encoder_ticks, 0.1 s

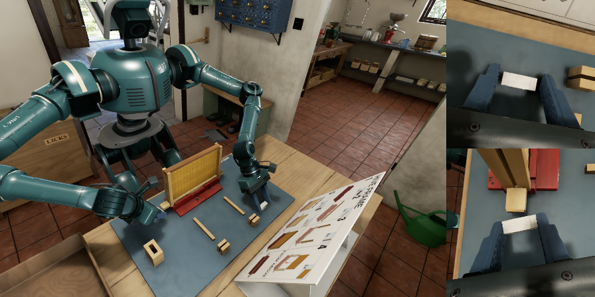R joints 72 65 -90 106 -67 60 -70, 395 -197 55, -11 58 -81, 98 17 -1, 37. L joints 78 25 -99 83 -134 58 71, 615 91 31, 58 -4 -81, -6 -100 0, 48. Torso joints 349. Base. Camera 811 -415 648, -50 63 -60, 75 66 7
2864,2787,1024,3259,1283,2735,1249,37,2938,2327,918,2989,520,2713,2859,48,349,0,0,2048

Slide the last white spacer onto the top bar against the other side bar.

2864,2787,1024,3259,1283,2735,1249,0,2938,2330,918,2989,522,2708,2851,8,349,0,0,2048
